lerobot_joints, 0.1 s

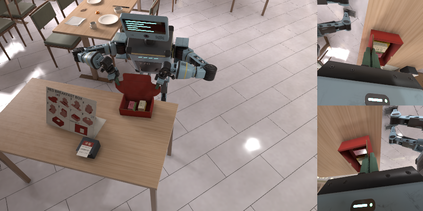R joints 120 66 -76 134 106 -84 -21, 366 -211 193, 0 30 -95, -100 -1 -1, 2. L joints 125 44 -82 132 101 -78 -3, 364 93 193, 1 -31 -95, 100 -4 2, 2. Torso joints 373. Base. Camera 1593 287 1410, -65 -10 -76, -14 99 0
{"right_j1.pos": 120.0, "right_j2.pos": 66.2, "right_j3.pos": -76.2, "right_j4.pos": 134.4, "right_j5.pos": 106.3, "right_j6.pos": -83.6, "right_j7.pos": -21.0, "right_grip.pos": 2, "left_j1.pos": 125.1, "left_j2.pos": 44.2, "left_j3.pos": -82.3, "left_j4.pos": 132.3, "left_j5.pos": 100.9, "left_j6.pos": -77.6, "left_j7.pos": -3.3, "left_grip.pos": 2, "t1.pos": 373.3, "forward.pos": 0.0, "left.pos": 0.0, "turn_left.pos": 0.0}

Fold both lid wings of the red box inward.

{"right_j1.pos": 118.8, "right_j2.pos": 62.9, "right_j3.pos": -75.8, "right_j4.pos": 129.5, "right_j5.pos": 108.8, "right_j6.pos": -86.7, "right_j7.pos": -35.4, "right_grip.pos": 0, "left_j1.pos": 123.4, "left_j2.pos": 42.5, "left_j3.pos": -81.8, "left_j4.pos": 127.3, "left_j5.pos": 104.3, "left_j6.pos": -79.4, "left_j7.pos": -20.2, "left_grip.pos": 0, "t1.pos": 373.3, "forward.pos": -0.1, "left.pos": 0.1, "turn_left.pos": 0.0}
